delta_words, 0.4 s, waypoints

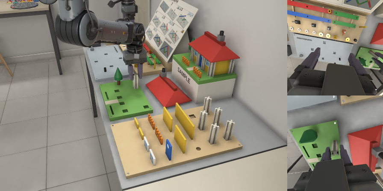R -42 544 979, 0 100 0, 95 0 30, 31. L -80 415 1254, 0 100 0, 30 0 -95, 94. Base. Camera 611, 0 55 83, 100 1 0

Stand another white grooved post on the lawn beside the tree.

R right 13 up 45 near 9 cw 1 tipright 1 L near 1 tipaway 0 B500500500
